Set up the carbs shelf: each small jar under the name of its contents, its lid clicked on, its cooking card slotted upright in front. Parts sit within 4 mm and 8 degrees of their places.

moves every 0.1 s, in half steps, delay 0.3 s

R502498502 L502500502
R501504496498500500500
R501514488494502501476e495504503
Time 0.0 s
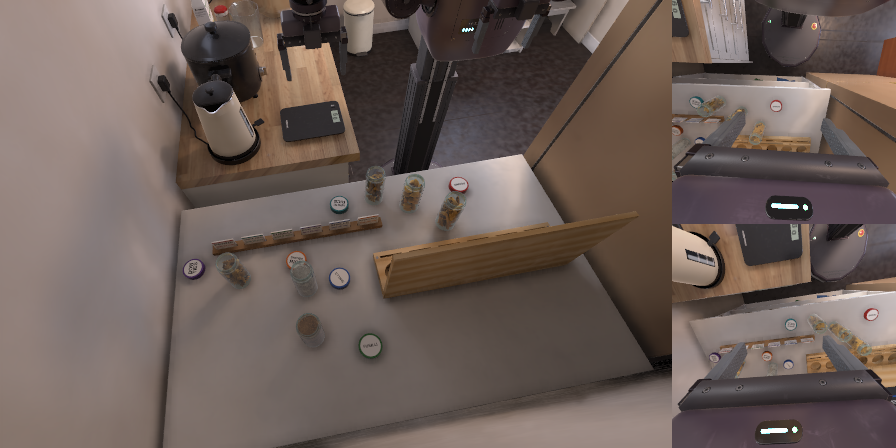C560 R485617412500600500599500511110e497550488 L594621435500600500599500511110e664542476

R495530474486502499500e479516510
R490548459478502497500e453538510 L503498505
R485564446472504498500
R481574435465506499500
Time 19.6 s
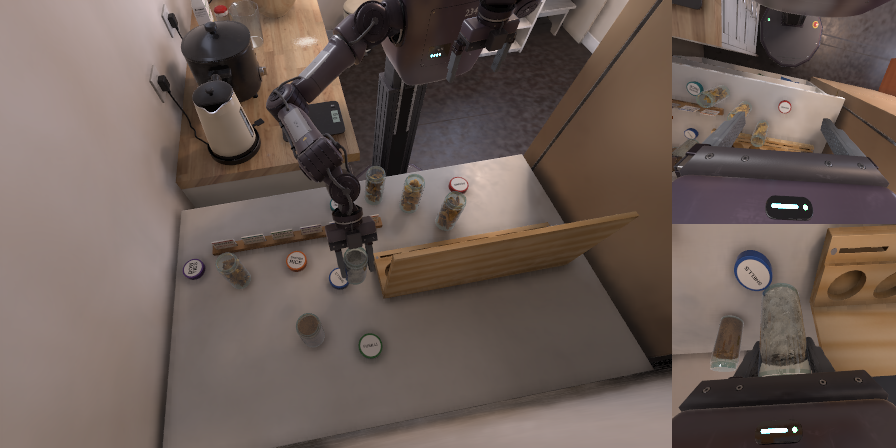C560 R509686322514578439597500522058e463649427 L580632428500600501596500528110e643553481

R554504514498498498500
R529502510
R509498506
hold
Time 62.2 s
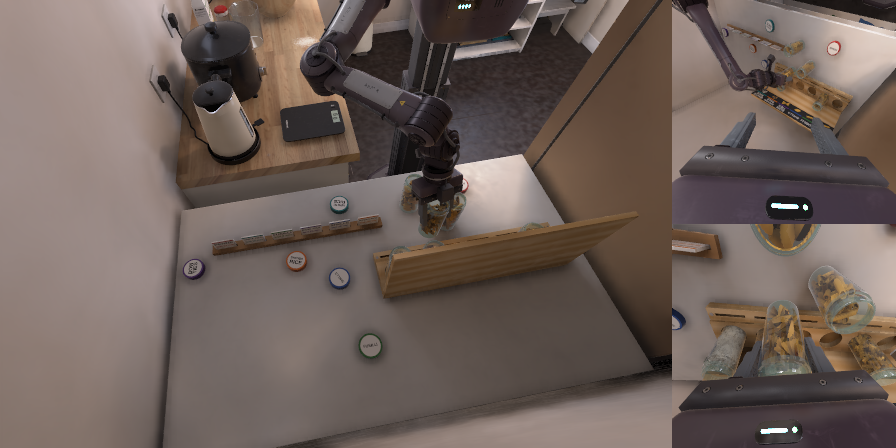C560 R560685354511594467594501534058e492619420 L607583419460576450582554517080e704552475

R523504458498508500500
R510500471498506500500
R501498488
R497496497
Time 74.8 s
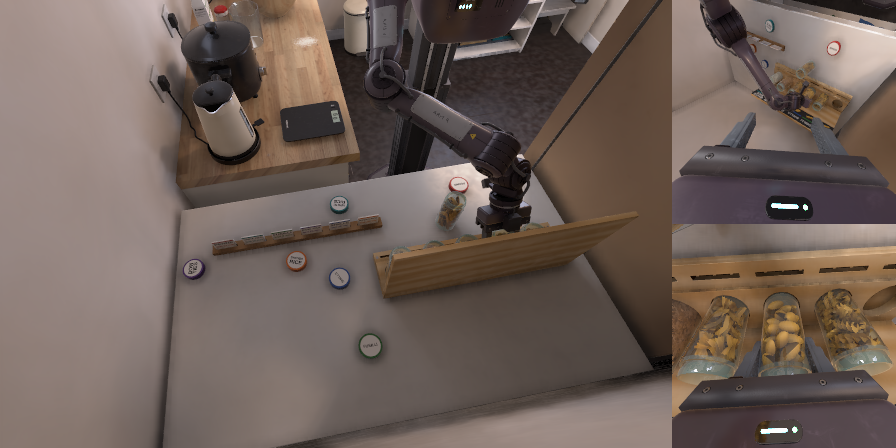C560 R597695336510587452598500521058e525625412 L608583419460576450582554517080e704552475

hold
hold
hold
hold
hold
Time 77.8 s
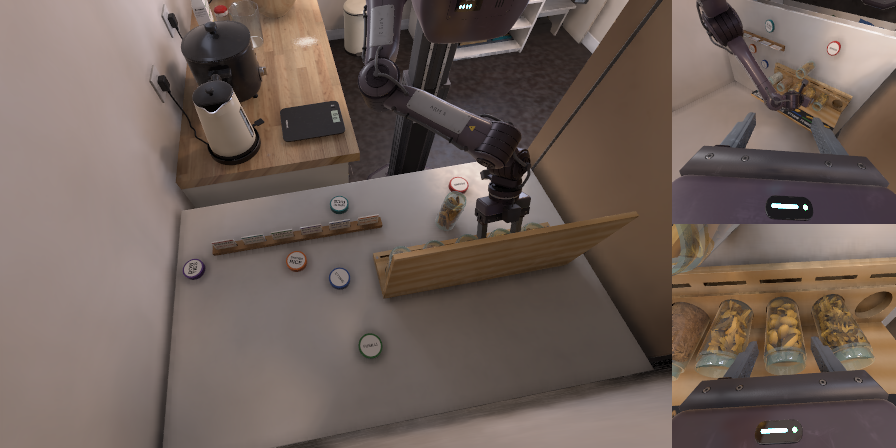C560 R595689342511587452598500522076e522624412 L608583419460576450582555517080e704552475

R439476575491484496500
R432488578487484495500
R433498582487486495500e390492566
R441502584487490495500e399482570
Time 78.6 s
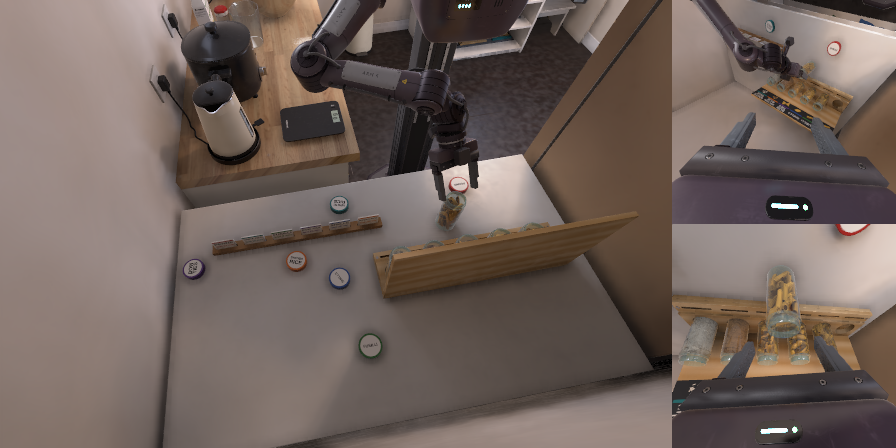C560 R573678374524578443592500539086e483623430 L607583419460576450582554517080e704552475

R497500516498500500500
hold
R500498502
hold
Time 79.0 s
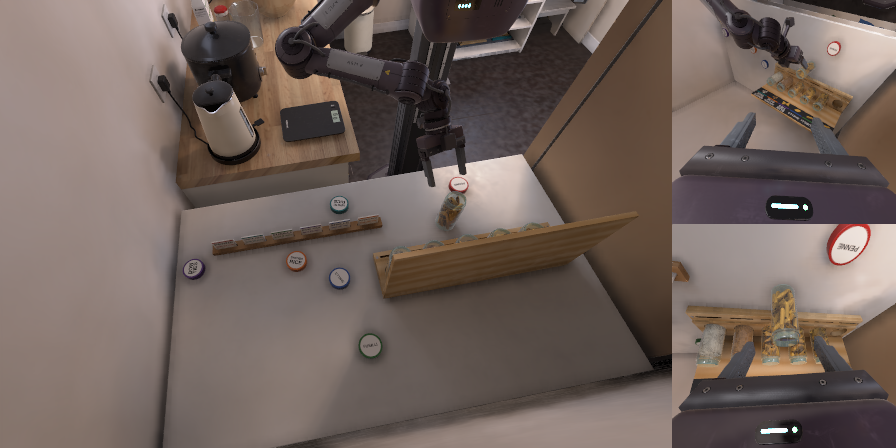C560 R569678383526575439592500539086e473620439 L607583419460576450582554517080e704552474

hold
hold
R502500502
R503500503
hold
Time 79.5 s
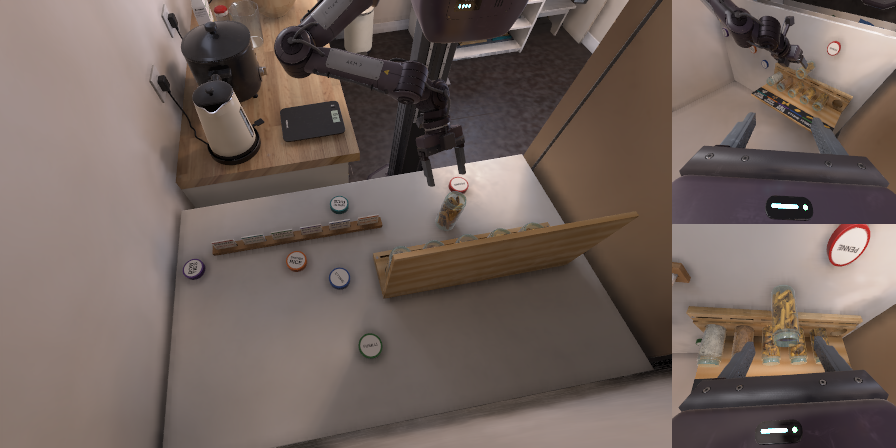C560 R569678383526575439592500539086e472620440 L607583419460576450582554517080e704552474

hold
hold
R503506495
R507518487
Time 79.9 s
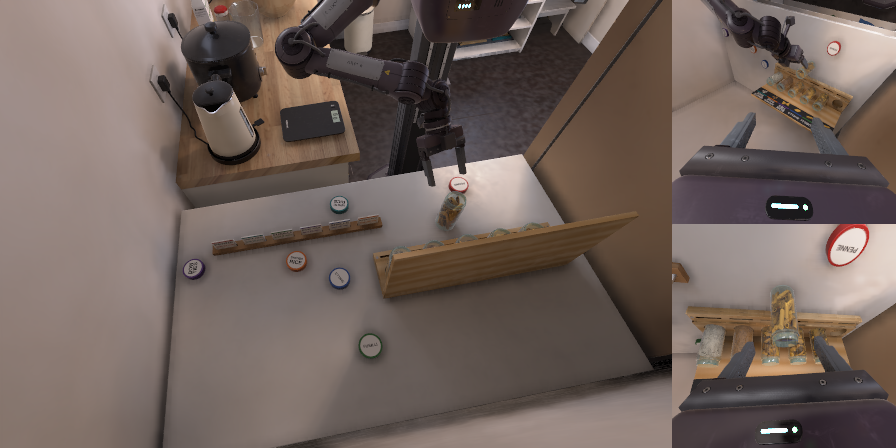C560 R569679383526575439592500539086e473620439 L607583419460576450582554517080e704552474

R511532476
R518544465
R519552459
R519552459
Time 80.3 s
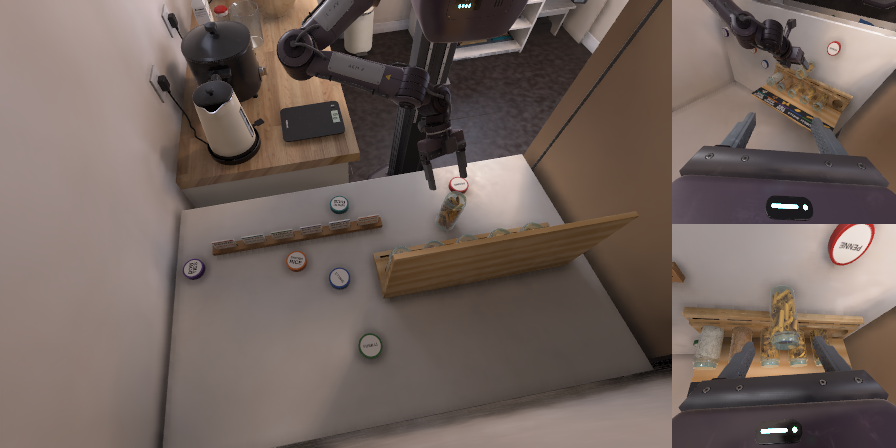C560 R570681381526575439592500539086e474621439 L607583419460576450582554517080e704552474

R516548463e529516480
R513540468498500500488e527512481
R509526479
R504514491
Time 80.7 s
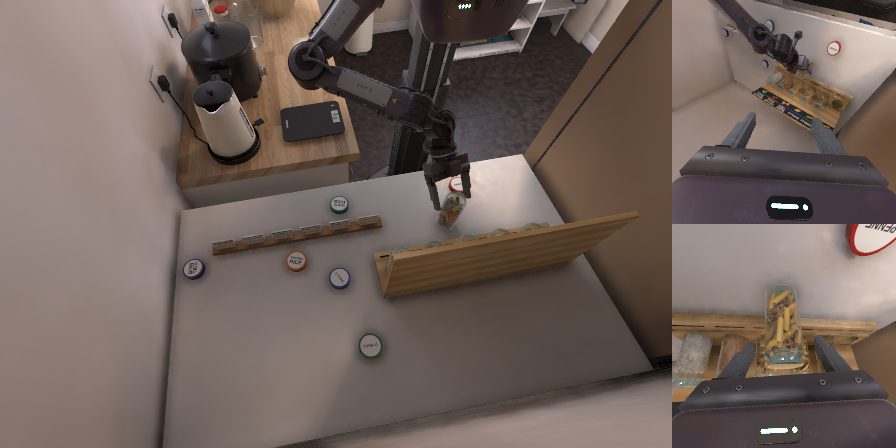C560 R575693371526575439592500539086e480626435 L607583419460576450582554517080e704552474

hold
R500500502
R500498502500500500473
hold
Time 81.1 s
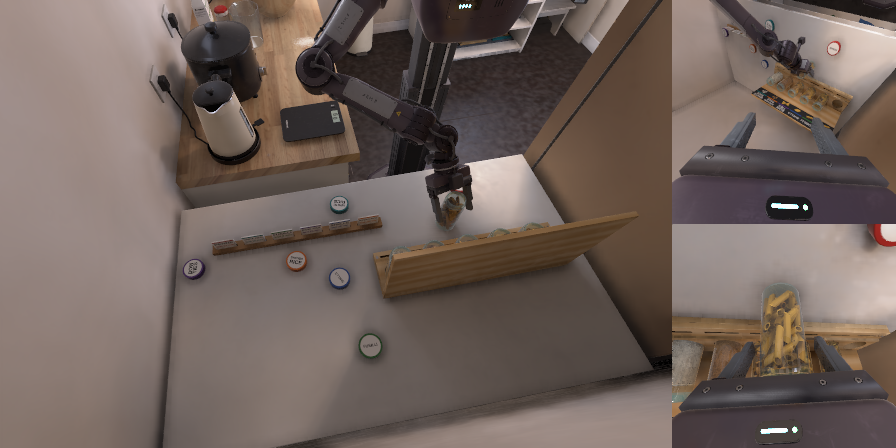C560 R576699367526575439592500539083e484628433 L607583419460576450582554517080e704552474

R500498502
hold
hold
hold
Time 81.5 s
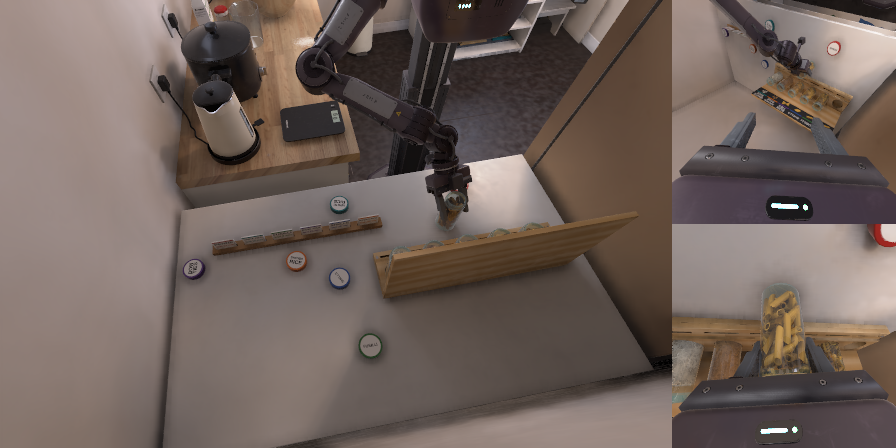C560 R576699367526575439592500539057e484628433 L607583419460576450582554517080e704552475

R502492502
R507486504
R523478505
R543474507498502500500
R566472508
R584474508498502500500e566524467
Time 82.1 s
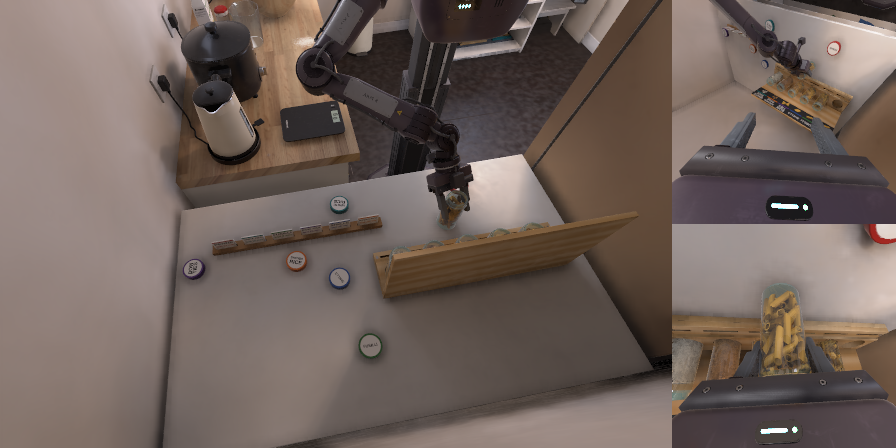C560 R578697367526575439592500539057e484628432 L607583419460576450582554517080e704552475

R597476504e581526464
R604476500e593528469
R604478492500502500500e600524474
R601478485e605516477
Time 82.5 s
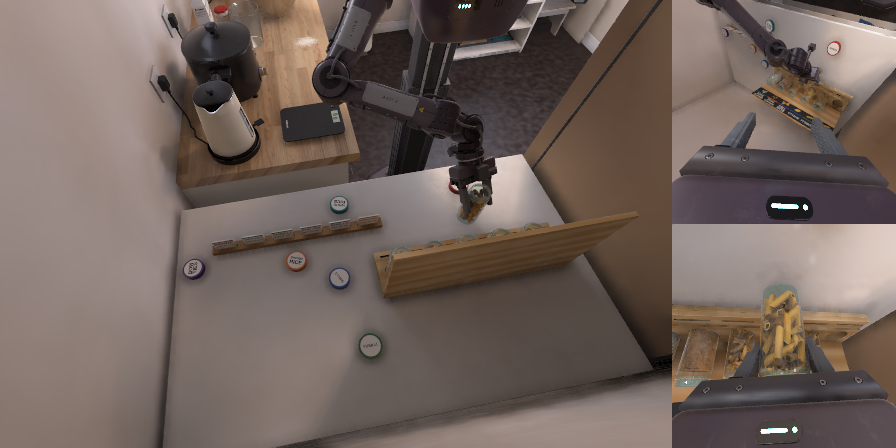C560 R594692368525574438593500538057e494632428 L607583419460576450582554517080e704552475

R599480476500502498500e605506479
R595484465500502498500e604494481
R584488450500502500500e600480482
R570494441e593472485
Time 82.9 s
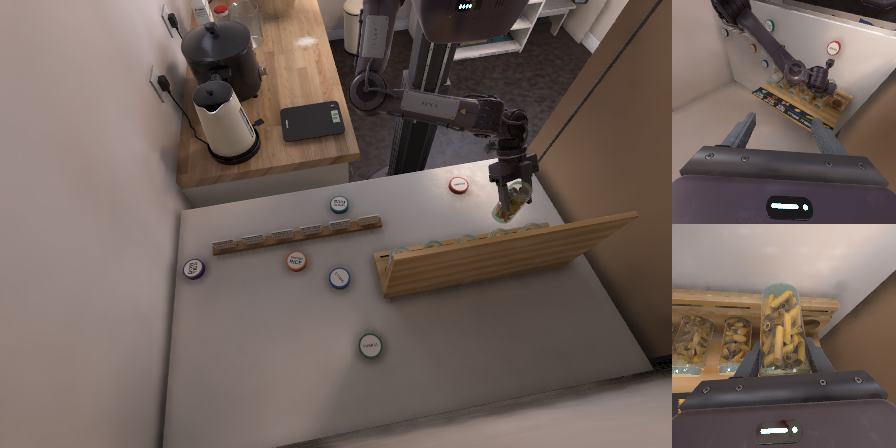C560 R617688365524574437593500536057e516638422 L608584419460576450582554517080e704552475

R550500437e578470488
R531506441500500498500e565472491
R514506454
R502502470500500500500
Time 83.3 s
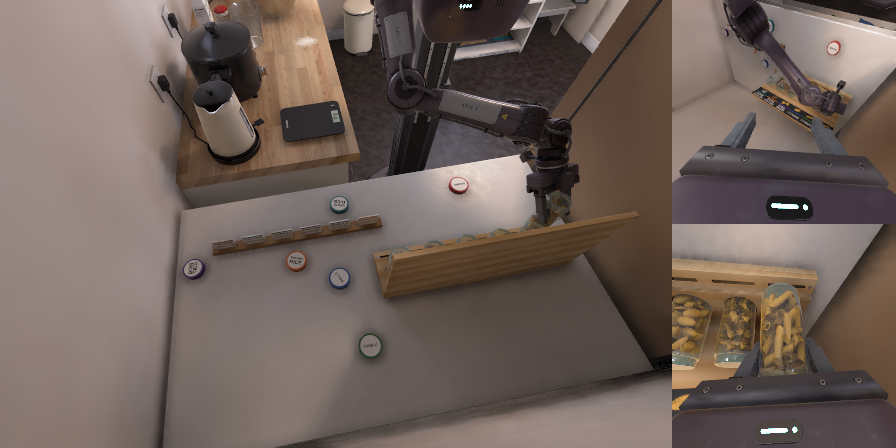C560 R634686355523575438594500535057e538634418 L608583419460576450582555517080e704552475

R495498485
hold
hold
hold
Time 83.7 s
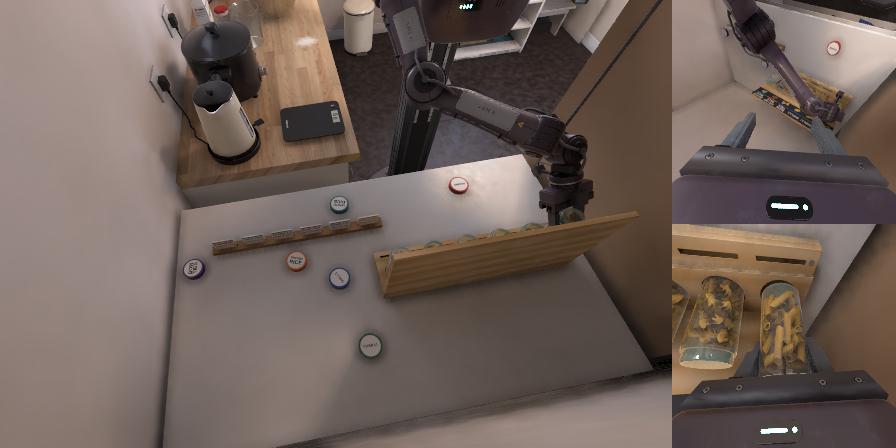C560 R640688344523575438594500535057e548630417 L608583419460576450582554517080e704552474

hold
hold
R496498501
R493498503
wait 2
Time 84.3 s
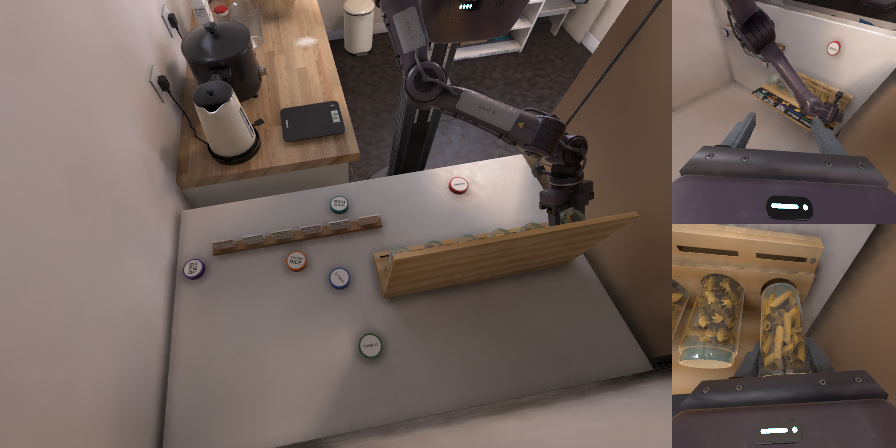C560 R640688344523575438594500535057e548629417 L608583419460576450582555517080e704552475

hold
R498498500
R498502498
R499508496502500500500
R499516496
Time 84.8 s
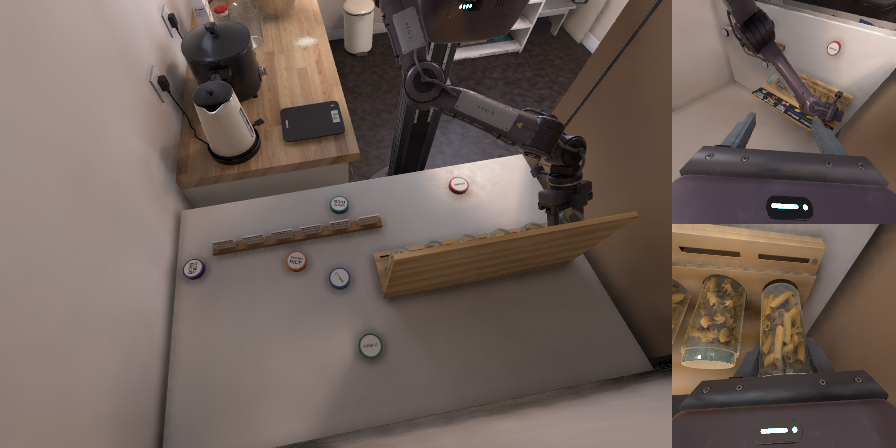C560 R639689344523575438594500535057e548629417 L608583419460576450582554517080e704552475

R500522500
R499524504
R497516503
R495508503
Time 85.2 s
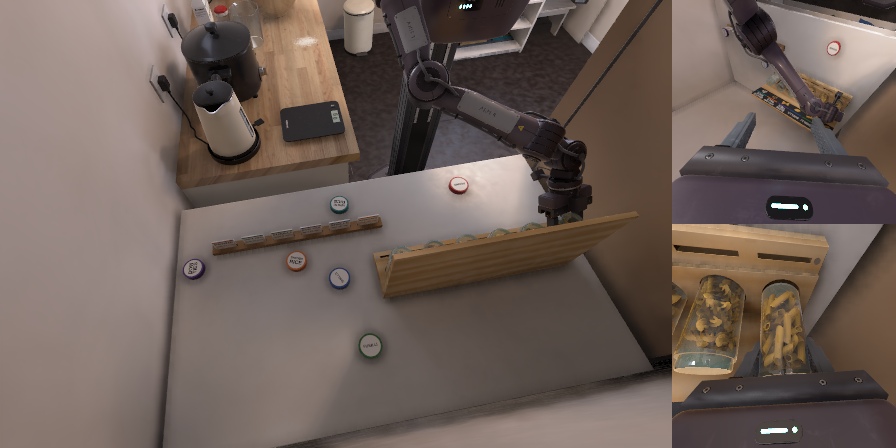C560 R639691343522576439594500535057e550629418 L608583419460576450582554517080e704552475

hold
hold
hold
R498500502502500500519
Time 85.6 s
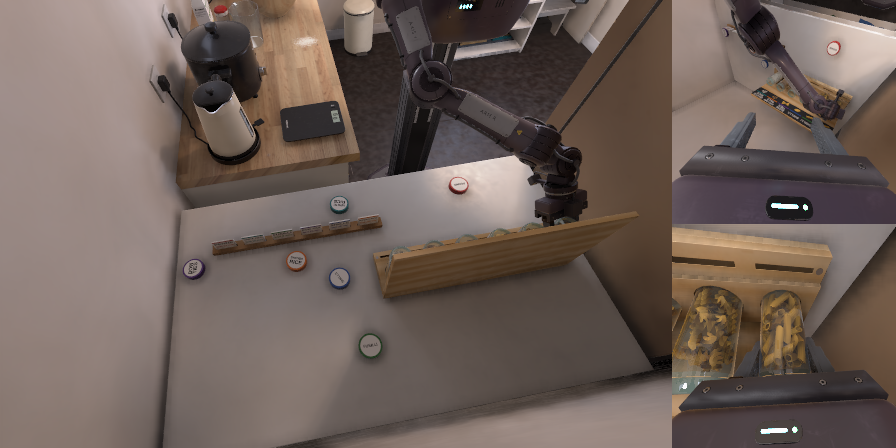C560 R640696343523576439594500535057e551630419 L608583419460576450582555517080e704552474

hold
hold
hold
hold
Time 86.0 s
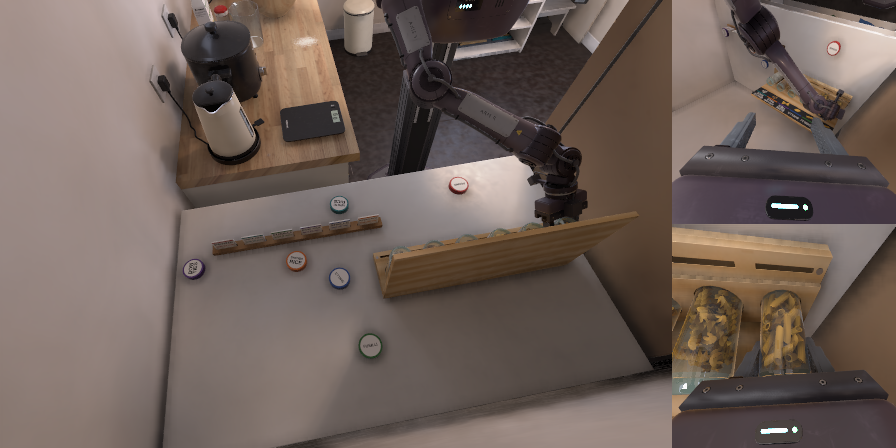C560 R640696343523576439594500535057e552630419 L608583419460576450582554517080e704552474

hold
hold
hold
hold
hold
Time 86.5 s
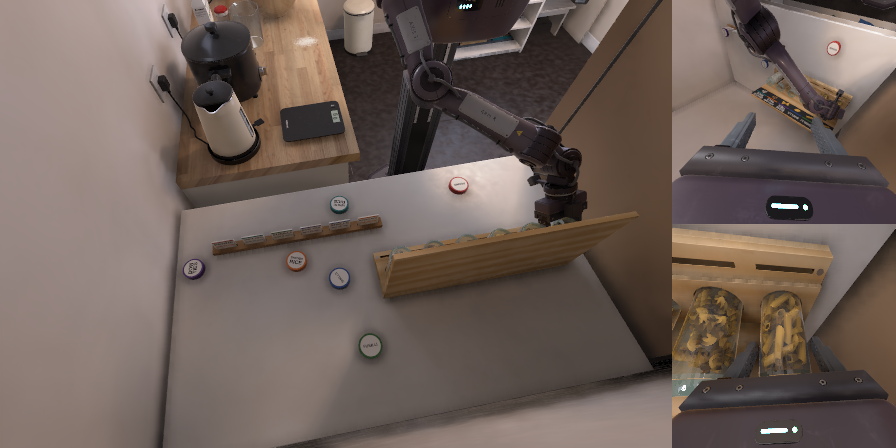C560 R640696343523576439594500535076e552630419 L608583419460576450582555517080e704552474

R494490509
R492480517
R485468530
R481458543500502500506
R470460555502508500500
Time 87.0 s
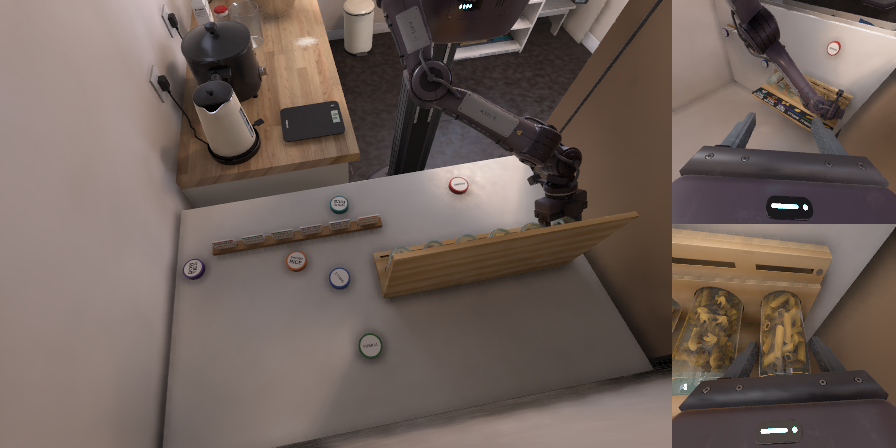C560 R639695343523576439594500535076e551630419 L608583419460576450582555517080e704552474

R459470567504514501500e461526512
R443482576506520501500
R428490577508522502500
R414494569508522502500
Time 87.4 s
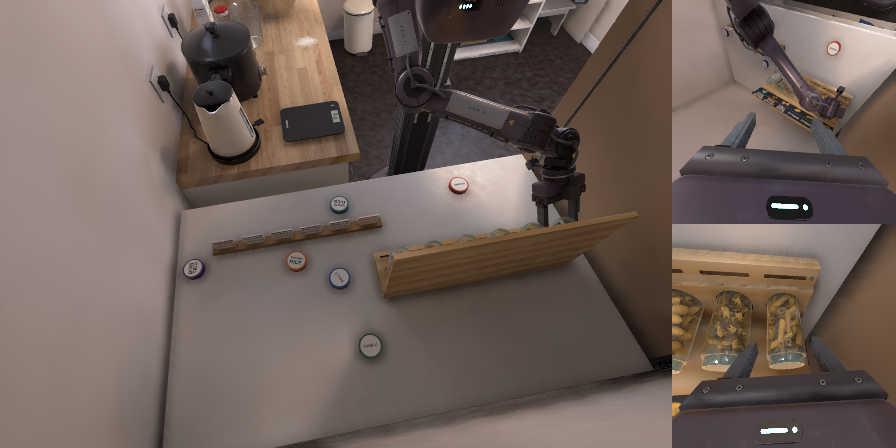C560 R635687352521576439595500532076e542634419 L608583419460576450582555517080e704552474

R404496559507520504500
R395496549510516502500
R393496543510514502500
R392498538510512502500
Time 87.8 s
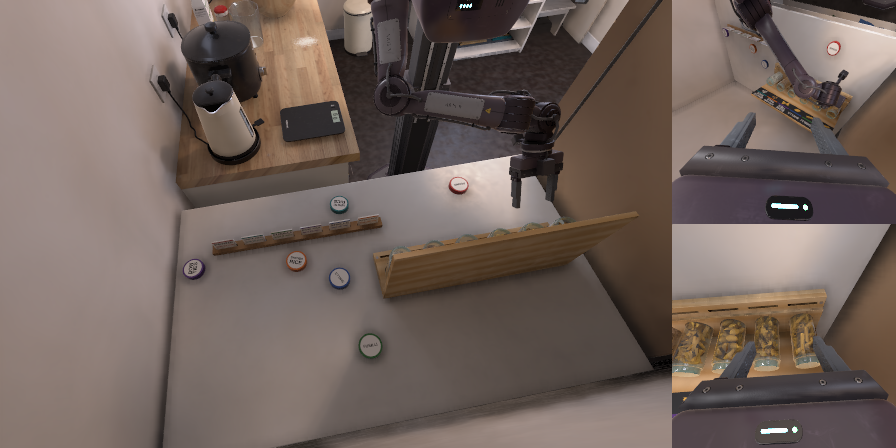C560 R620684368511579440598499518082e531645427 L608583419459576450582555517080e704552474

R391500532508512502500
R390502528508510502500e476534585
R388502525508508502500e488530587
R389506523508508502500e491524588
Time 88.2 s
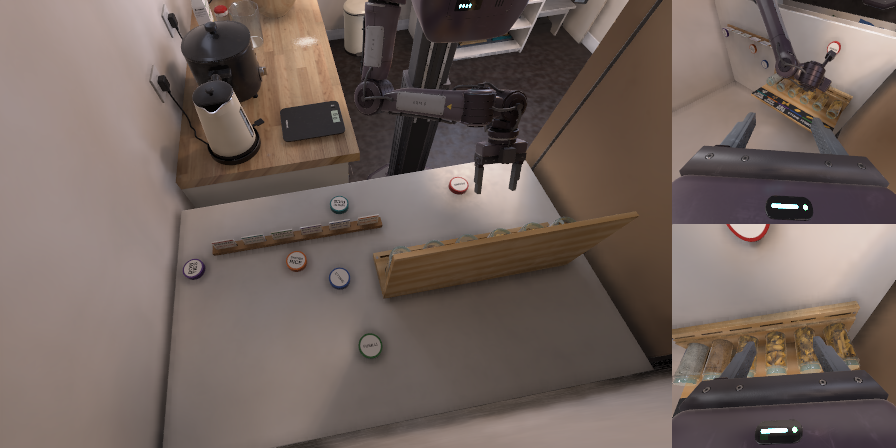C560 R598683377505584445600499507082e521657445 L607583419460576450582555517080e704552474

R390508519506506501500e497516583
R390508517506506501500e504512579
R390510517506506501500e513508572
R390514517504504501500e519502563
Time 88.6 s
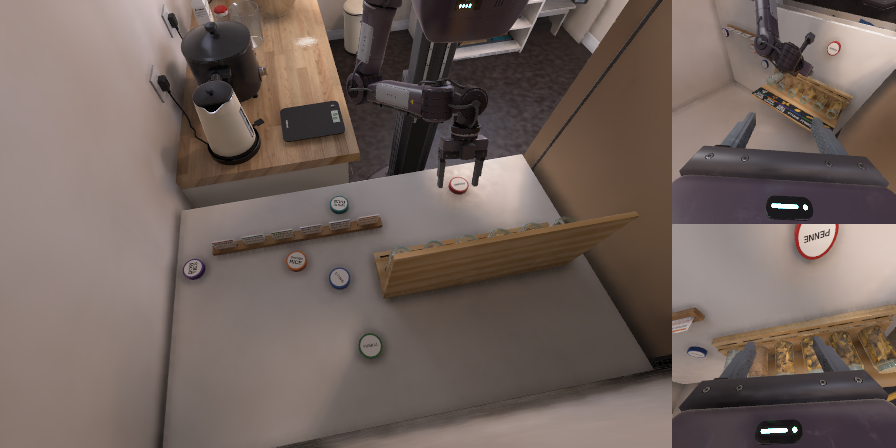C560 R573684382501586450600499501082e516663464 L608583419460576450582555517080e704552474

R392516516504504501500e524502552
R392518516504504501500e523500544
R394520516502504500500e523498538
R394522516e508496528
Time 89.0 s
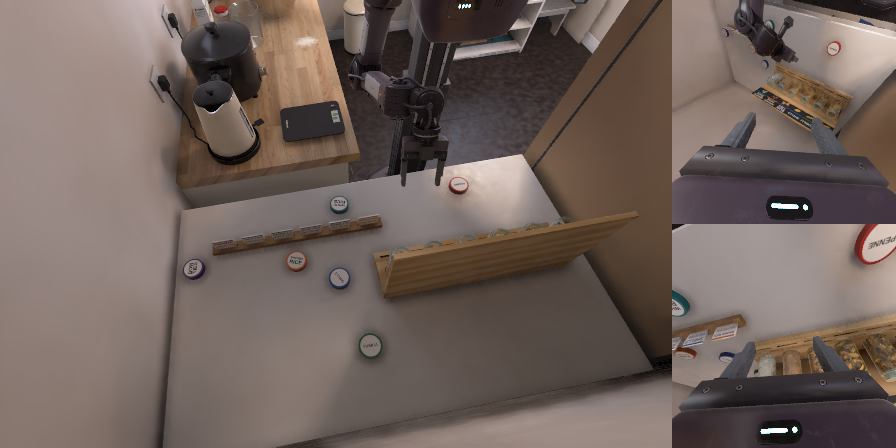C560 R549686385499588453600500498082e519665481 L607583419460576450582554517080e704552474

R396528519500504500500e487494522
R398532519e451488526
R400534520500502502500e425480535
R406536521498504502500e432476543
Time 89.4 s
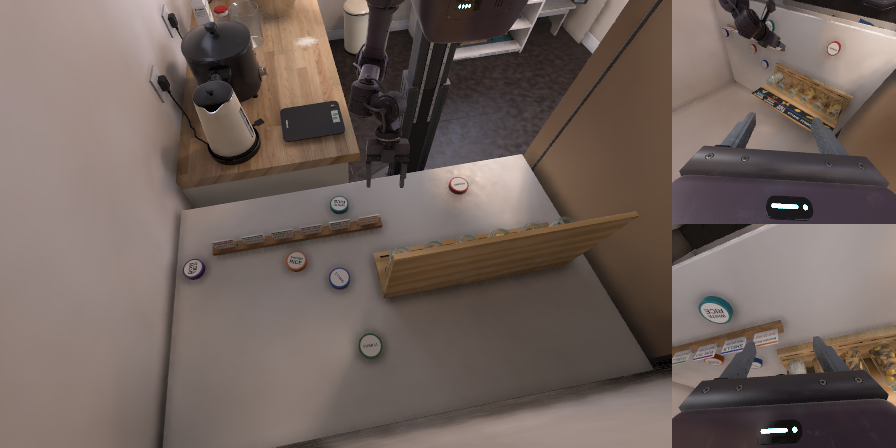C560 R525691388498589455600500496082e524665490 L607583419460576450582554517080e704552474

R418536521
R441528516498502502500
R465516511498502502500
R485506505
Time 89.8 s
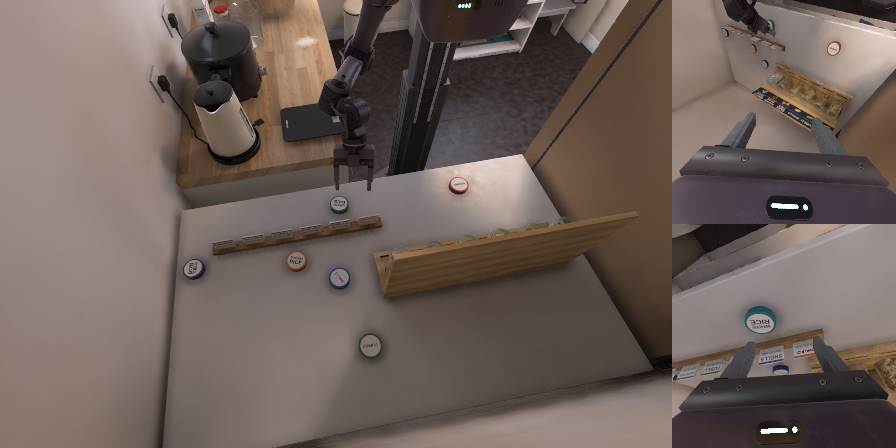C560 R506698391497589455600500494082e511661498 L607583419460576450582554517080e704552474

hold
hold
hold
hold
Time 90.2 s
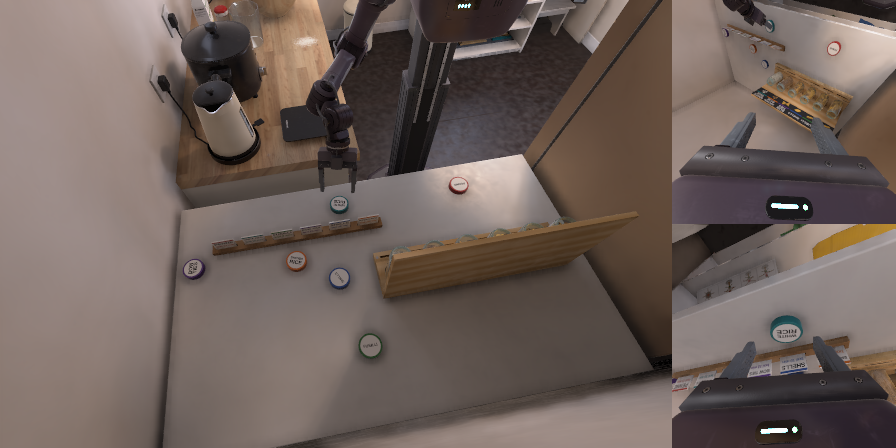C560 R494704394496588453600500492082e507659502 L607583419460576450582554517080e704552474

hold
R503500503
R505500503
hold
hold
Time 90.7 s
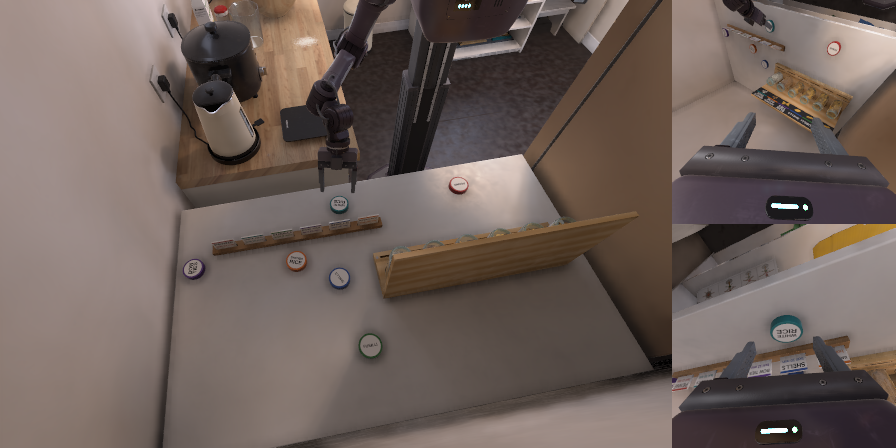C560 R494703394496588453600500492082e507659502 L607583419460576450582554517080e704552474

hold
R501512496
R501526488
R500540482
R501546478498500500492
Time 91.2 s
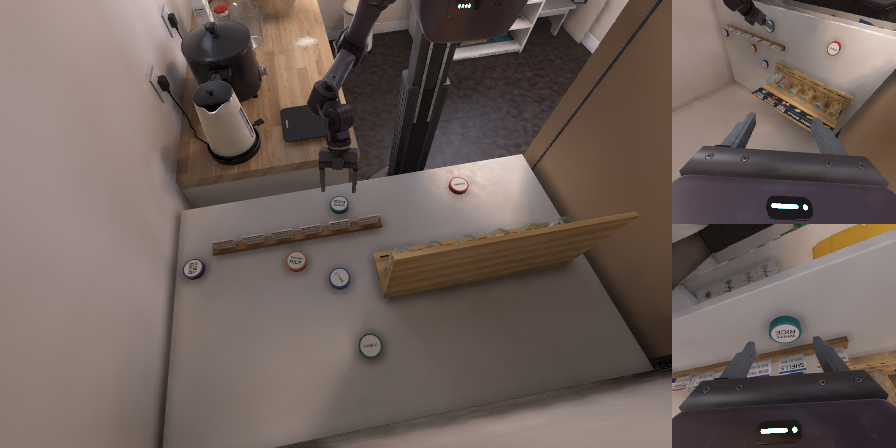C560 R495704394496588453600500492082e508659503 L607583419460576450582554517080e704552474

R500536482
R500520490
R500508498
hold
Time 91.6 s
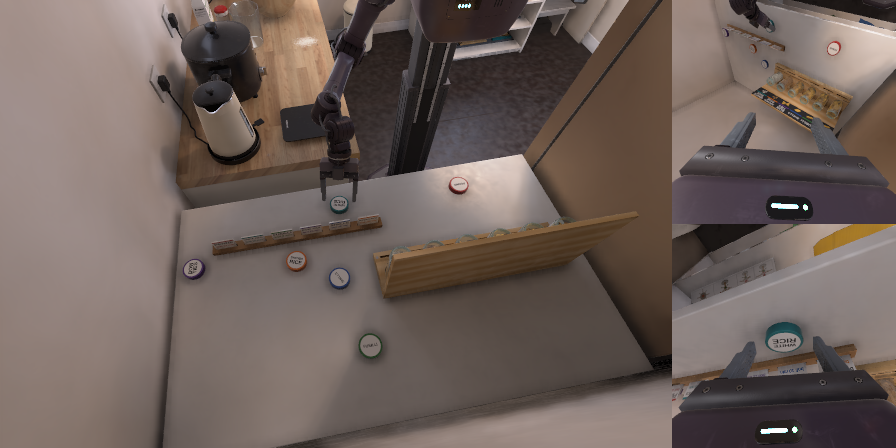C560 R495711391496588453600500492082e505658501 L607583419460576450582554517080e704552474

hold
R500498502500500500474
hold
hold
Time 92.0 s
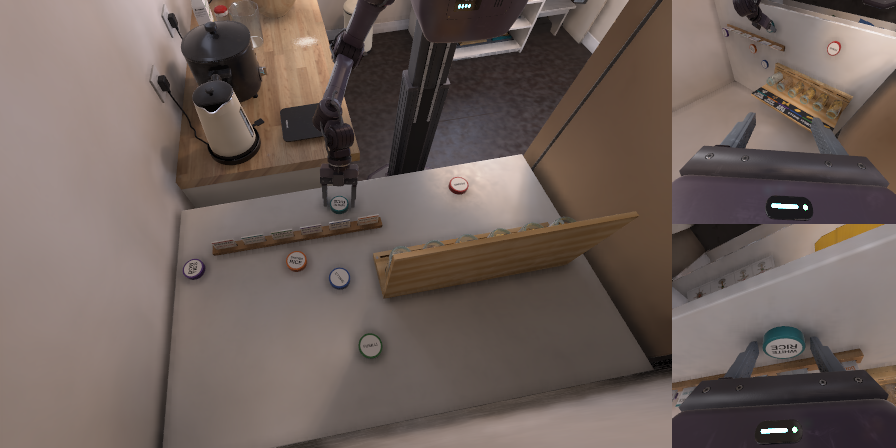C560 R495715388496588453600500492074e505658501 L607583419460576450582554517080e704552474

hold
hold
hold
R502490500
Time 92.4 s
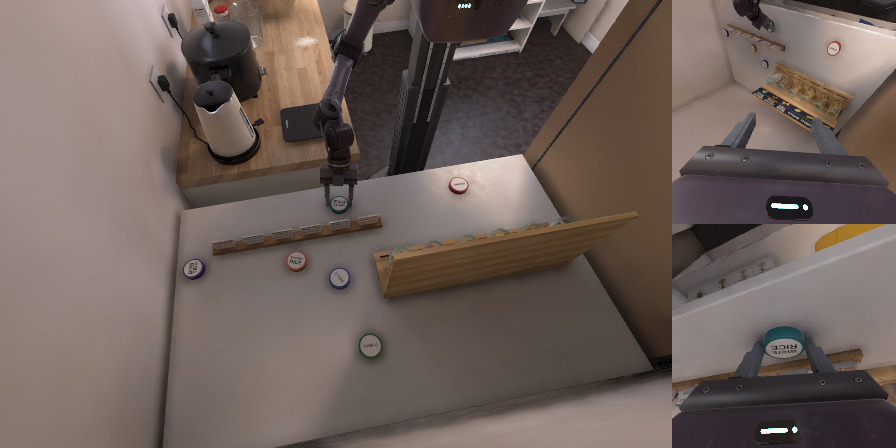C560 R495715388496588453600500492059e505658500 L607583419460576450582554517080e704552474

R507478497
R515458485
R525440471498500500500
R536430455
R543426442498500502500
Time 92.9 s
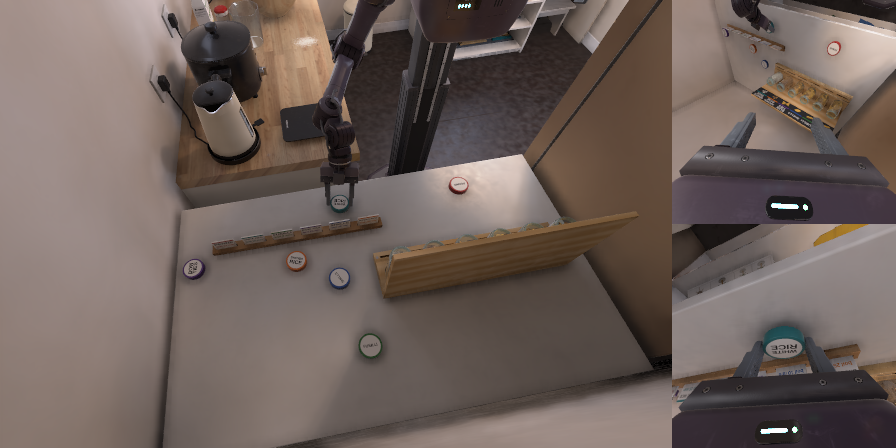C560 R496712388496588453600500492059e505659500 L607583419460576450582554517080e704552474

R544426436
R545430432
R548434428500498500500
R549440425
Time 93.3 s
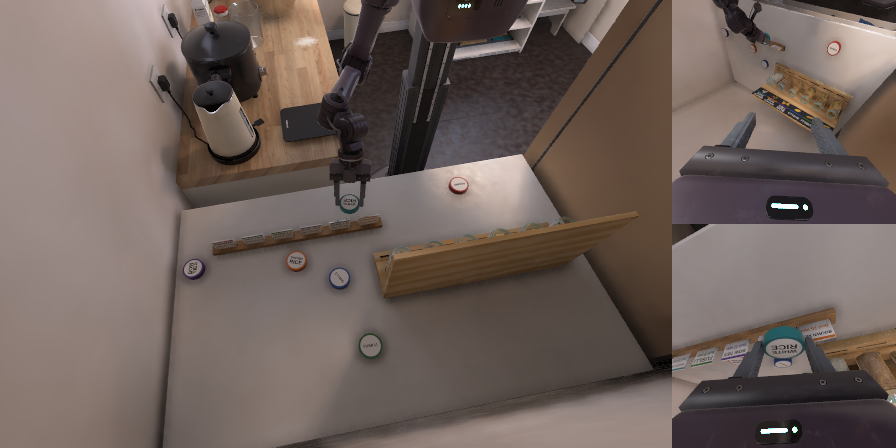C560 R504696376496587451600500492059e510663487 L607583419460576450582554517080e704552474

R547446422
R548452420500498500500
R550462417
R551474415500498498500
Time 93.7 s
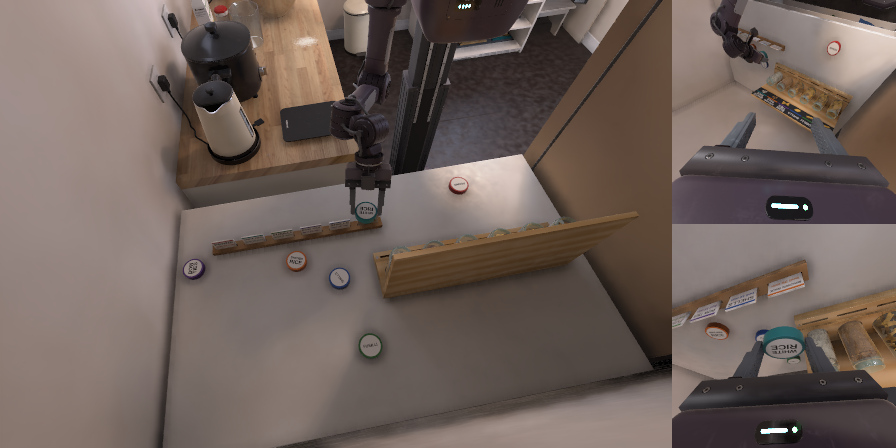C560 R515683359496587452600500493059e523664464 L607583419460576450582554517080e704552474

R548486418
R544496426500500500500
R532504445
R521506468500498500500
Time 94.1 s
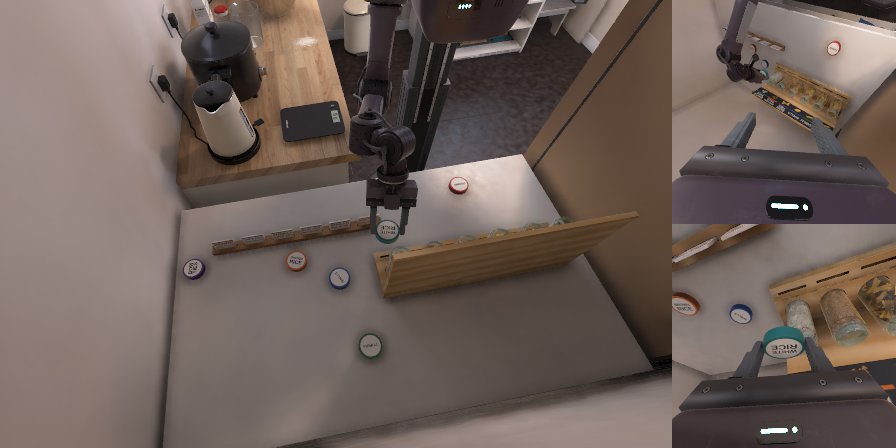C560 R526675340497588453600500494059e523658446 L607583419460576450582554517080e704552475

R511504488
hold
hold
hold
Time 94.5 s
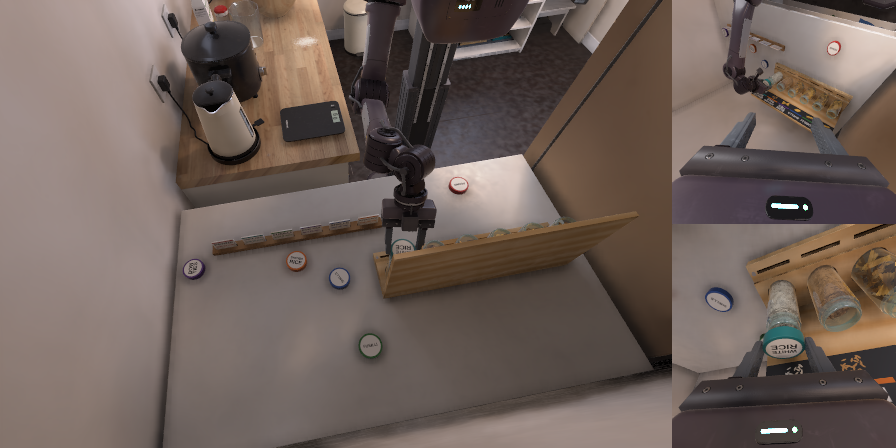C560 R533676329497588453600501495059e518651436 L607583419460576450582554517080e704552475

R500506502
R500514502
R500518502
R500520502500500498500
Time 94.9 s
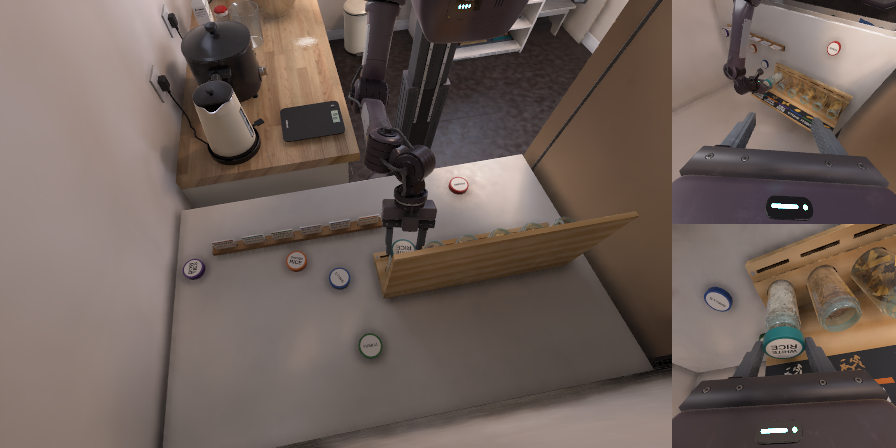C560 R533676329497588453600500495059e518651435 L607583419460576450582554517080e704552475

R499518504
R499518504
R499518504e482496500
R501524506500500500500
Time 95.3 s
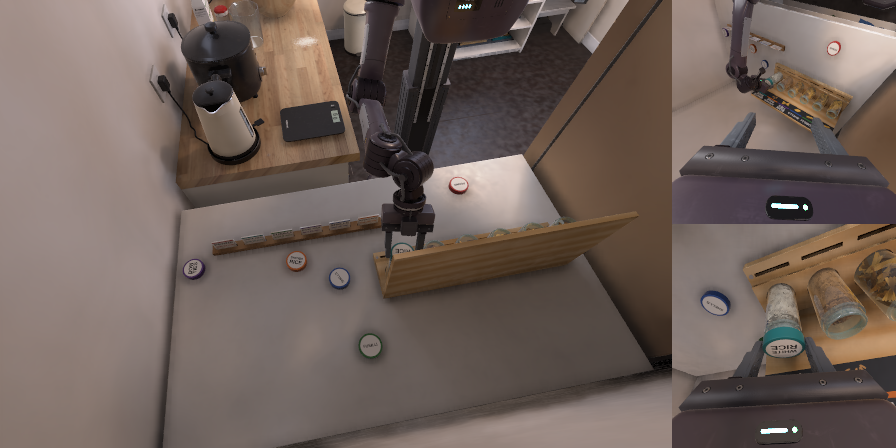C560 R533681329498588453600500495059e516651436 L607583419460576450582554517080e704552475

R499534506
R500544508
R500542508
R499530506
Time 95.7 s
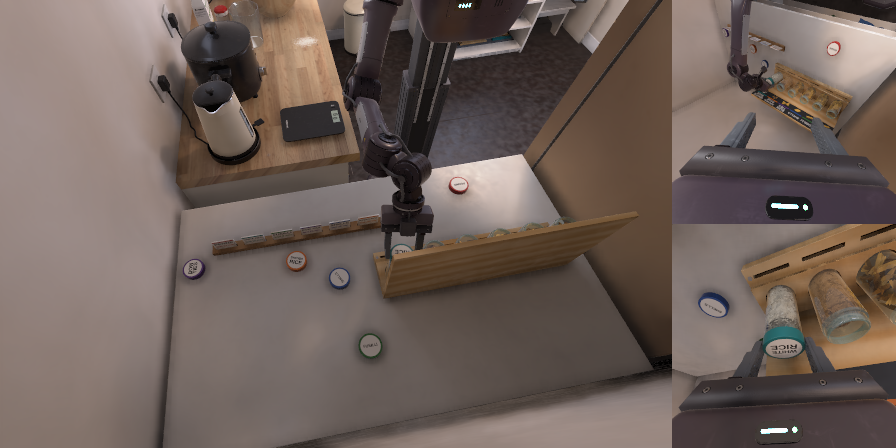C560 R533683329498587451600499494059e513651437 L608583420460576450582555517080e704552475

R499508504
R500492502
R500488500
hold
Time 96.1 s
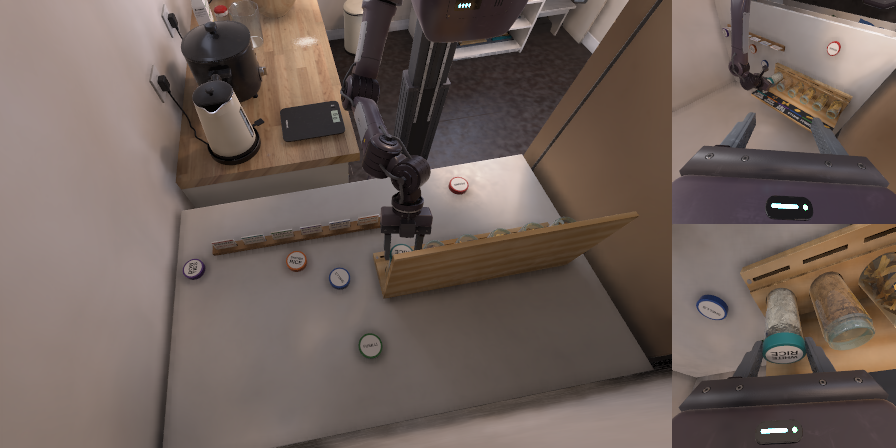C560 R533685329498587451600500494059e512651438 L608583419460576450582555517080e704552474

R501488504
hold
hold
hold
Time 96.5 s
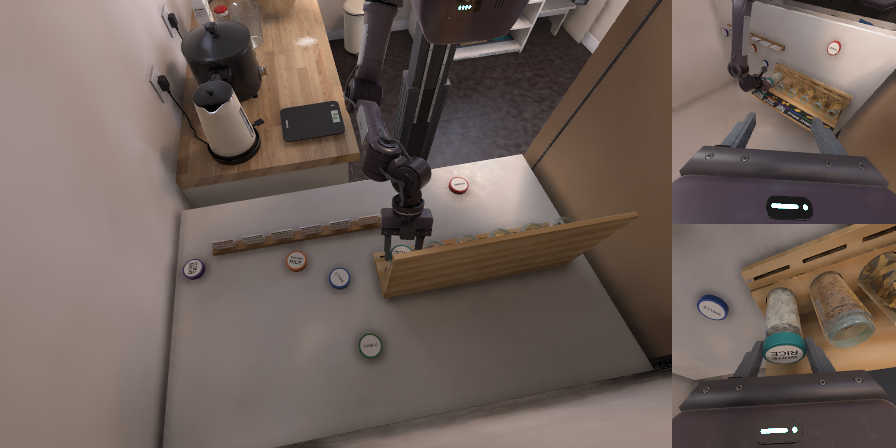C560 R533684329498589454600500494059e514651437 L607584418460577450582554517080e704552475

hold
hold
hold
hold
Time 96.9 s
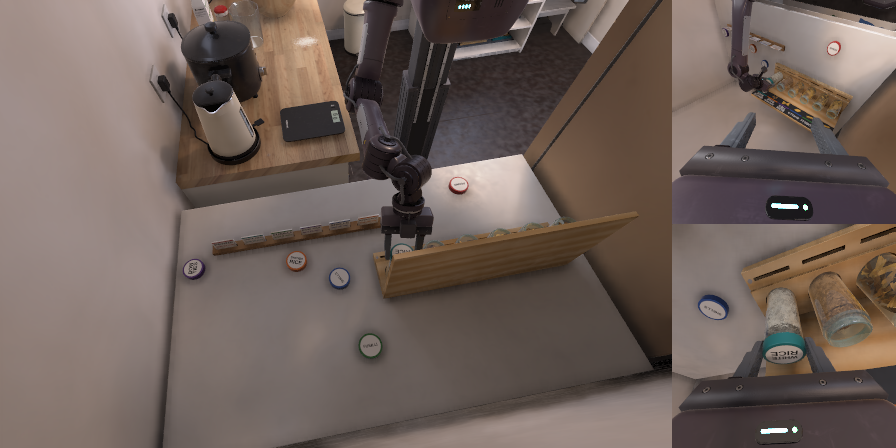C560 R533684329498588453600500494059e514651437 L607583419460576450582554517080e704552475

R499494504500500500517
hold
hold
hold
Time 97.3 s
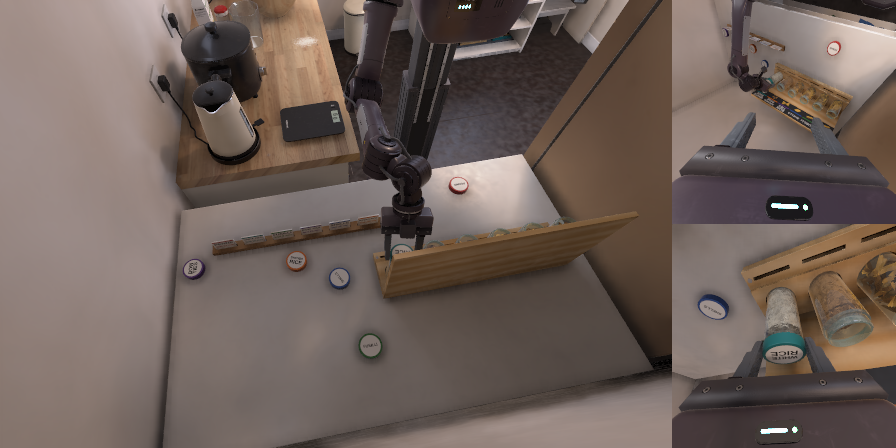C560 R533684329498588453600500494059e514651437 L607583419460576450582554517080e704552475

hold
hold
hold
hold
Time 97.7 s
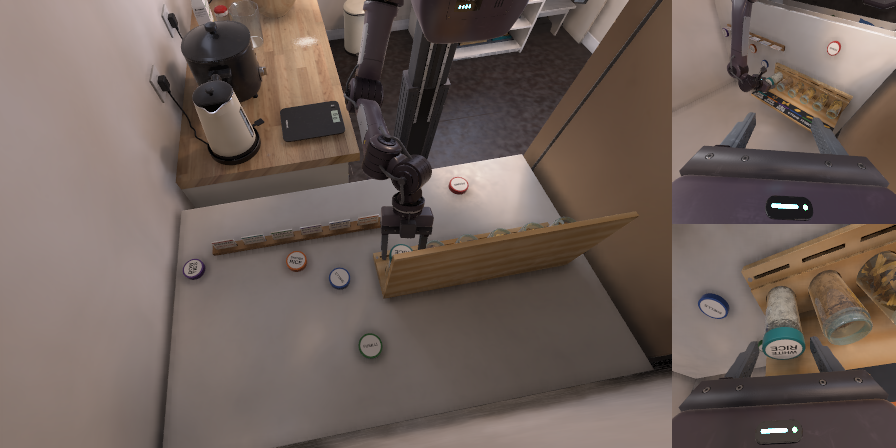C560 R533683329498588453600500495076e514651436 L607583419460576450582554517080e704552475

R499500504
hold
hold
R500498502
